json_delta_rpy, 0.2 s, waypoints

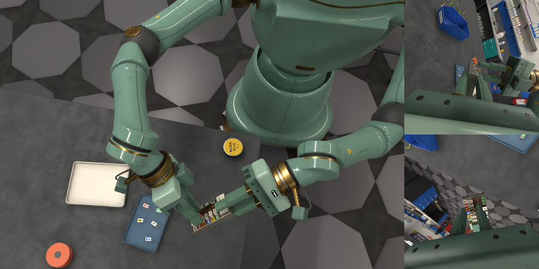R 720 -255 978, 34 57 -75, -79 -25 -55, 24. L 703 -198 975, 50 -79 -37, -35 -57 74, 19. Camera 879 -215 1747, -40 -6 -92, -15 99 0

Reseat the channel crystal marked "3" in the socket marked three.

{"right": {"position": {"x": -2.2, "y": -6.7, "z": 6.1}, "rotation": {"roll": 0.0, "pitch": -0.1, "yaw": 0.0}}, "left": {"position": {"x": -0.3, "y": -0.1, "z": 0.5}, "rotation": {"roll": -0.2, "pitch": -0.1, "yaw": 0.0}, "grip": 0.00}}
